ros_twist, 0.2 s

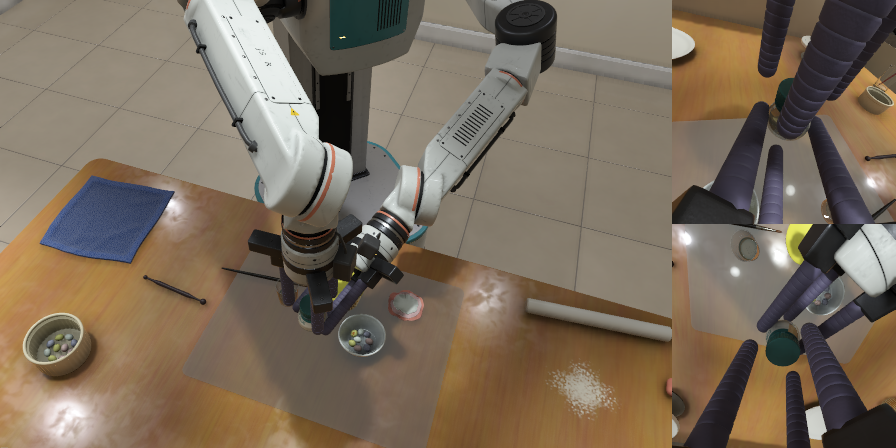R 726 -394 160, 0 0 -100, -30 95 0, 54. L 720 -388 110, 37 -86 -34, -73 -50 47, 46. Camera 1114 -543 815, -59 28 -76, 42 91 1

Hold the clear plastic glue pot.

right_twist: {linear: {x: -0.006, y: 0.002, z: -0.009}, angular: {x: 0.00, y: 0.00, z: 0.00}}
right_gripper: {position: 0.027}
left_twist: {linear: {x: 0.000, y: 0.000, z: 0.000}, angular: {x: 0.00, y: 0.00, z: 0.00}}
left_gripper: {position: 0.037}
